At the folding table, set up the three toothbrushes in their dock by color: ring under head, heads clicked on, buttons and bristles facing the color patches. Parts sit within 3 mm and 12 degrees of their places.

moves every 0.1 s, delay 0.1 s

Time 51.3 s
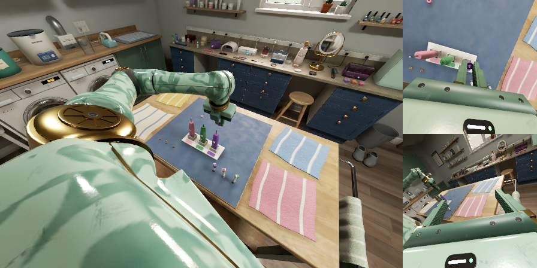C549 R603588213508505600597523491110e533593129 L518599353515595526585501447014e440552350

L492504486
L497503492
hold
L499500499
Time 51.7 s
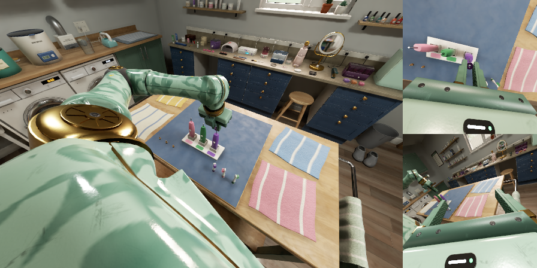C549 R603588213508505600597523491110e533593129 L515600347516596524583500444014e435551349

L499500500
hold
hold
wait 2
L502501503
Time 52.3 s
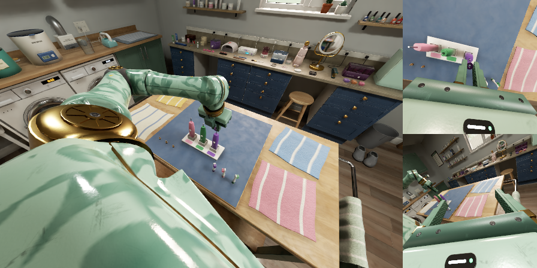C549 R603588213508505600597523491110e533593129 L515601347516596524583500444014e435551349

L504502506
L504504506
L502506503500501500500
L501508501
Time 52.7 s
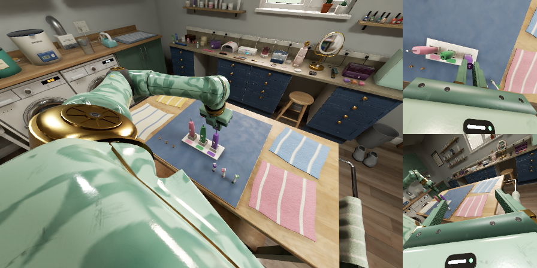C549 R603588213508505600597523491110e533593129 L516602349516596524583500444014e436551349

L500509500
L500512500
L500515499
L500515499
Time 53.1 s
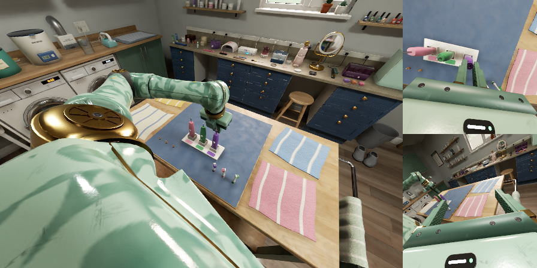C549 R603588213508505600597523491110e533593129 L516606350516596524582500443014e436553349

L499511500500500500515
L499506500
hold
hold
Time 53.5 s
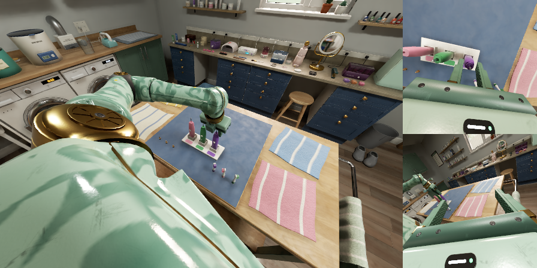C549 R603588213508505600597523491110e533593129 L516611349516596524582500443029e436555349

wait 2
L505498511
L510498524500499500500
L510501538500493500500
L504506547500487500503
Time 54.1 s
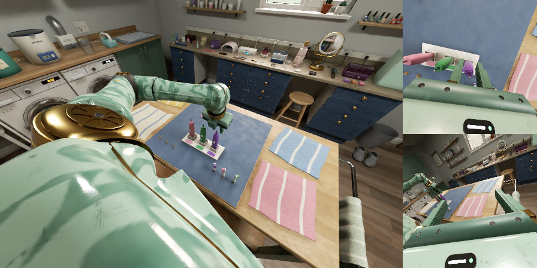C549 R603588213508505600597523491110e533593129 L519610356516596524583500444029e438555349

L495511551500483500500
L487515550501482500500
L481519549502482500500
L478521548502482500500
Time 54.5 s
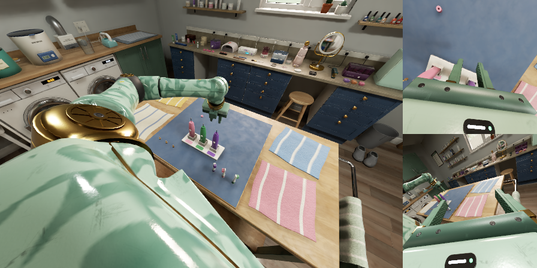C549 R603588213508505600597523491110e533593129 L517614374510596526593500463032e440557349

L478522547502482500500
L479523546502481500503
L480524546503481500500
L481524545504482500500
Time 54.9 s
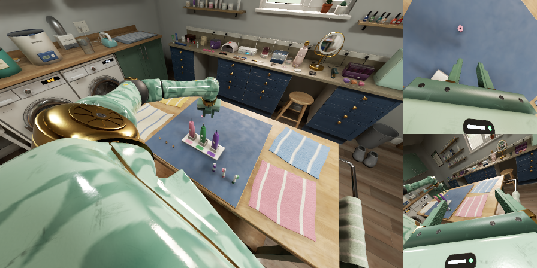C549 R603588213508505600597523491110e533593129 L508625396502596529600501492035e442559349

L485523541504484500500
L488521536503486500500
L491517529503489499500
L493513522503493500500
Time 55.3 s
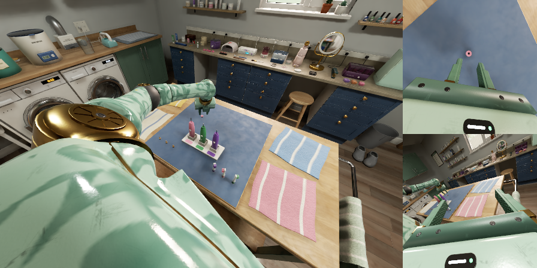C549 R603587213508505600597523491110e533593129 L503634411496595532599501512035e451564349

L496507512502497500500
L499502505501499500500
L500500501
hold
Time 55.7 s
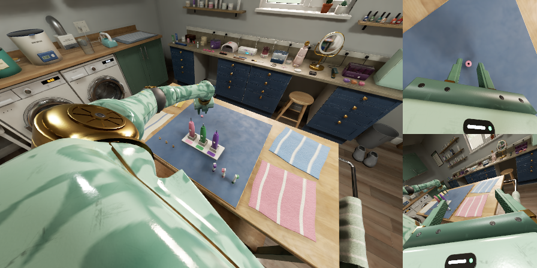C549 R603588213508505600597523491110e533593129 L501637417494594533598500518035e456566349

hold
L500508500
L499515501
L499516500
L499511500
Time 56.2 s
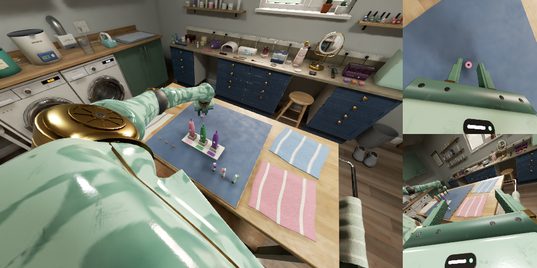C549 R603588213508505600597523491110e533593129 L501641418494594534598500519035e458568348

L500506499
hold
hold
L500499500500500500465
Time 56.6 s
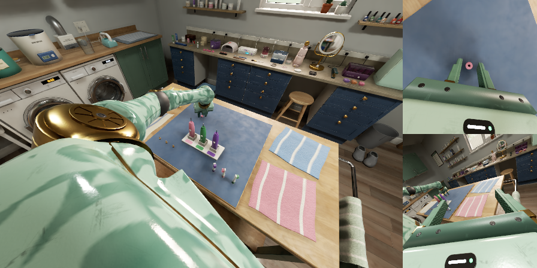C549 R603588213508505600597523491110e533593129 L501644418494594534598500519035e459569348

hold
hold
hold
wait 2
L499489497500501500500
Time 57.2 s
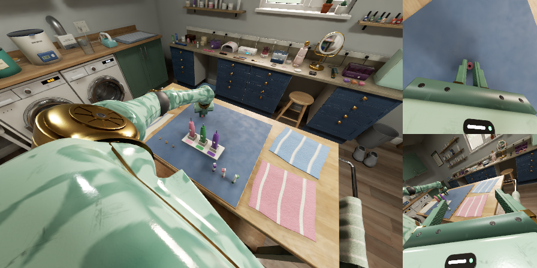C549 R603588213508505600597523491110e533593129 L501644418494594534598500519015e459569348

L499478493500503500500
L498469484500506500500
L497464475499509500500
L496460469499511500500
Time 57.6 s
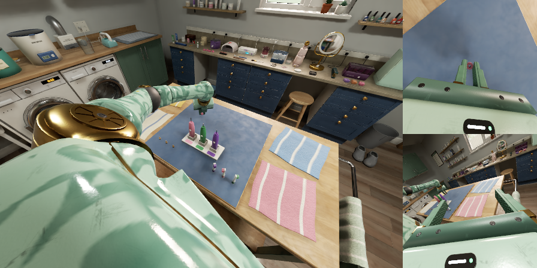C549 R603588213508505600597523491110e533593129 L500634413496594535599500512015e451566348

L495460467499511500500
L495462466499511500500
L493463465498511500500
L491464464499512500500
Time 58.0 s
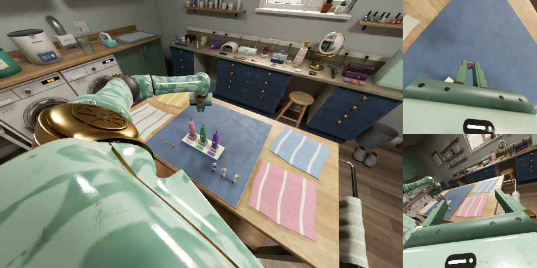C549 R603588213508505600597523491110e533593129 L499619401501594535600500498015e435556348

L488465462499512500500
L486469460499512500500
L484473459499511500500
L484479460499510500500
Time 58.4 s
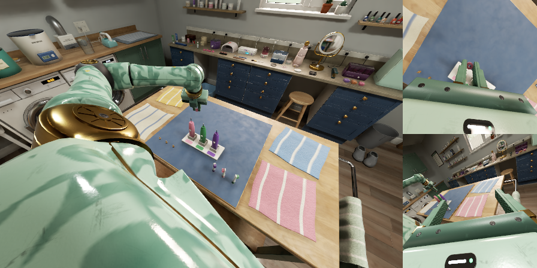C549 R603588213508505600597523491110e533593129 L493604383507594534598500479015e422545344

L484485463498509500500
L487494469498508500500
L491501476499505500500
L495504486
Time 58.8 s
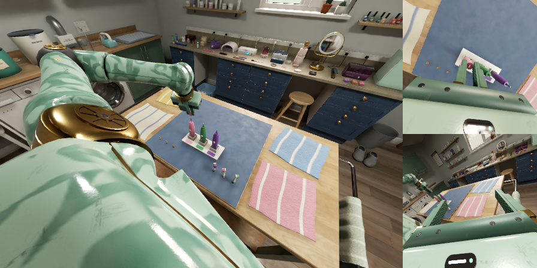C549 R603588213508505600597523491110e533593130 L487599369511594532595500467015e412534338

L498504494
hold
L500501499
hold
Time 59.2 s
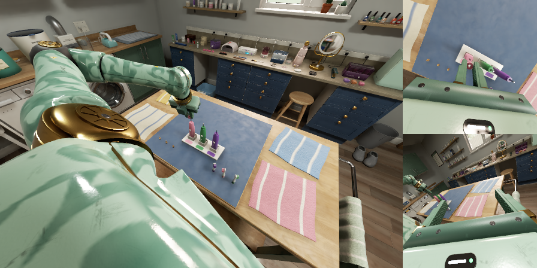C549 R603588213508505600597523491110e533593129 L486600366511594532594500467015e410532337

hold
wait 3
L502501505
L504502510
L503505509
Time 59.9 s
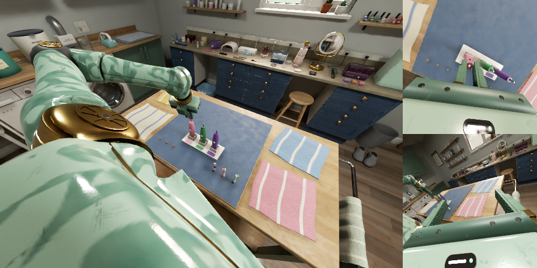C549 R603588213508505600597523491110e533593129 L486601367511594532594500467015e411532337

L501506504
L500507501
L500508500
L500513500
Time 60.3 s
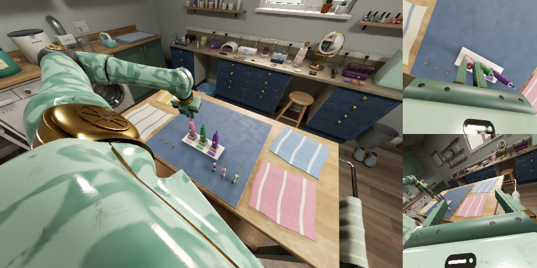C549 R603588213508505600597523491110e533593129 L487603369511594532594500467015e412534338

L500516499
L500515499
L500510500500501500514
L499506500
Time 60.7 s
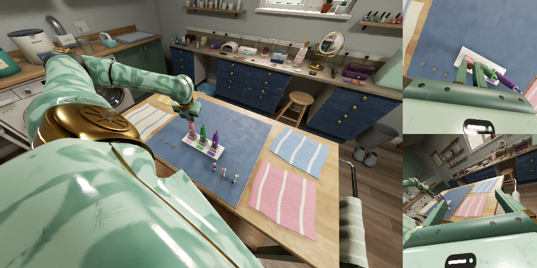C549 R603588213508505600597523491110e533593129 L487609369511594532594500467015e413536339

hold
hold
hold
hold
L498496487498492498500
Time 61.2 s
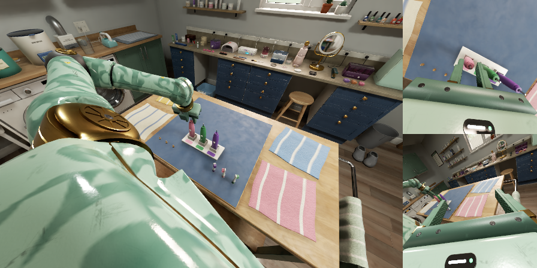C549 R603588213508505600597523491110e533593129 L487610369512594532594500466029e413536339

L496493474496484496500
L501492464494478495500
L510493461493474494500
L520495462492471494500
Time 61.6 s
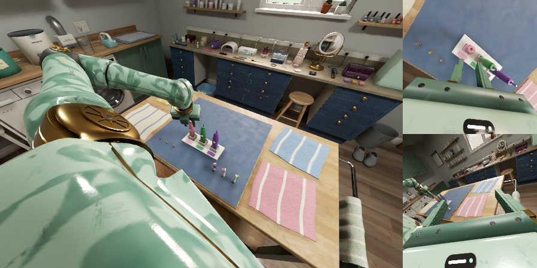C549 R603587213508505600597522491110e533593130 L487608358510595528599493490029e412535339

L526496464492470494500
L529497465492470495500e530527518
L530498466493470495500e536528517
L531500468493469496500
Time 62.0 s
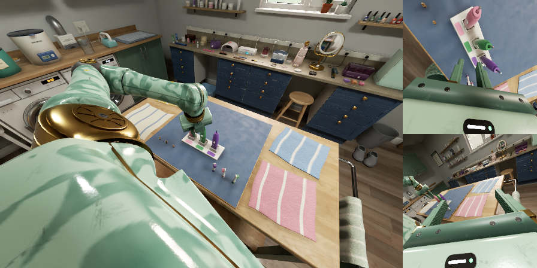C549 R603587213508505600597523491110e533593129 L497606343507597521593486533029e421544344

L530504468493469496500
L530507469493469497500
L530509469494469497500
L530512469494469498500
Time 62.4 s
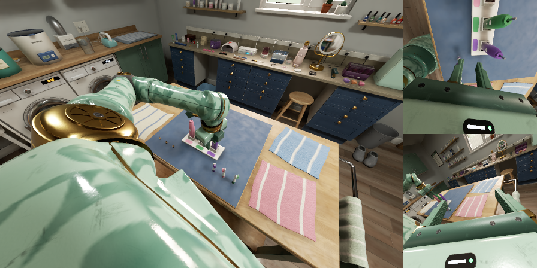C549 R603587213508505600597523491110e533593129 L510608330504599514569487571029e438555349

L530514470494469498500
L529517471494469499500
L528519472494469499500
L527520473495469499500
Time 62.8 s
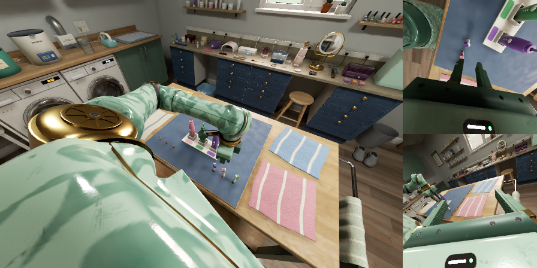C549 R603587213508505600597523491110e533593129 L521614319502600508536492593029e457563350

L525519474495471500500
L521517479496477500500
L516513484497484500500
L509507491499492500500
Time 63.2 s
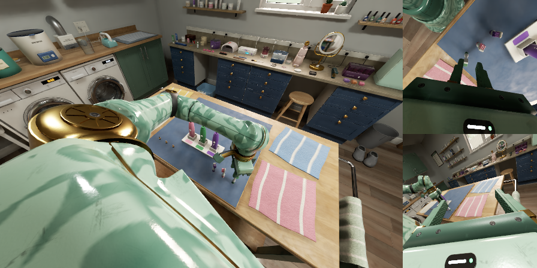C549 R603587213508505600597523491110e533593129 L532623308499600500494499600029e471569347

L504502496
hold
hold
hold
L499509500
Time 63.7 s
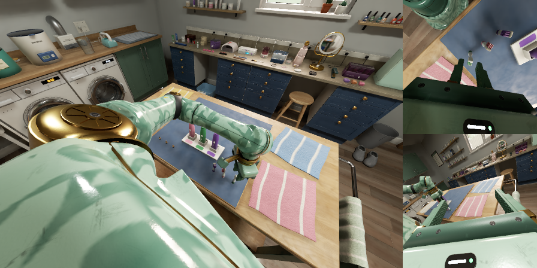C549 R603587213508505600597523491110e533593129 L534624306499600500490500599029e474570346

L499520501
L499528501500501499500
L500530500
L500528500
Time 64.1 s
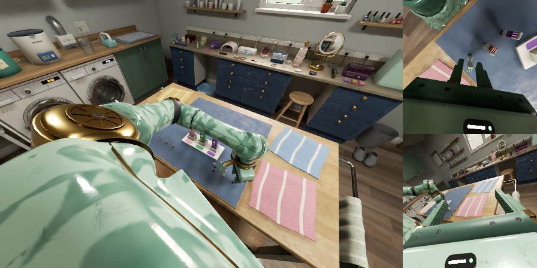C549 R603587213508505600597523491110e533593129 L534633306500600500490500600029e472574344

L499523500
L499517500
L500511500
L500505500
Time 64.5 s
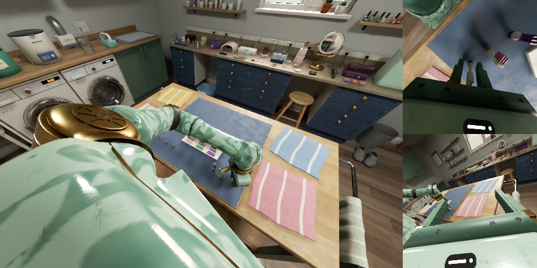C549 R603587213508505600597523491110e533593129 L534642306500600500490500600029e470580341

hold
hold
L500500500500500500471
hold
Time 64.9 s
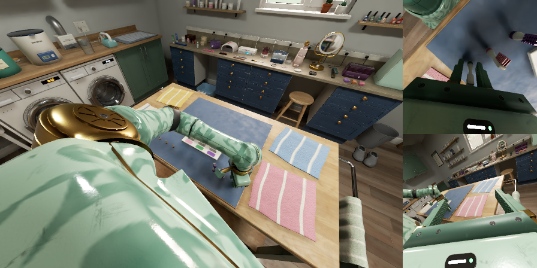C549 R603587213508505600597523491110e533593129 L534642306500600500490500600026e470580340

hold
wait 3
L500487500
L500475500500502500500
L499468504500511500500e500486509
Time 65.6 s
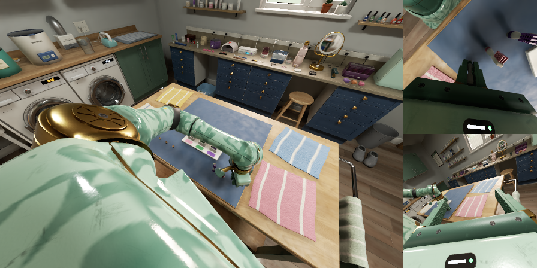C549 R603587213508505600597523491110e533593129 L534639306501600500491500600012e470579341

L497467508499521500500
L495468511499527501500
L493469513500529501500
L492471515500530500500
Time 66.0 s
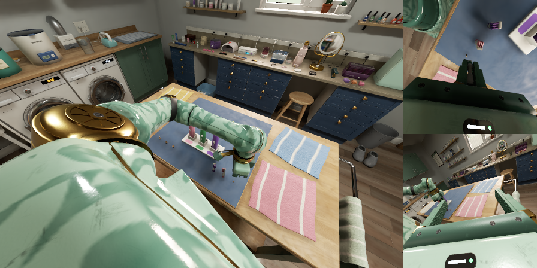C549 R603587213508505600597523491110e533593129 L532626310500600499522501598012e470572345

L491472517500530500500
L489474518500530501500
L488476520500530501500
L487478522500529500500e480490504
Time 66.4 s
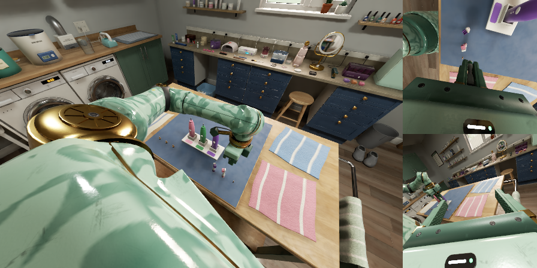C549 R603587213508505600597523491110e533593129 L528614317500600500561500579012e465565349

L485480523500530500500
L483483524499530500500
L483485525499530500500
L483486526500530500500
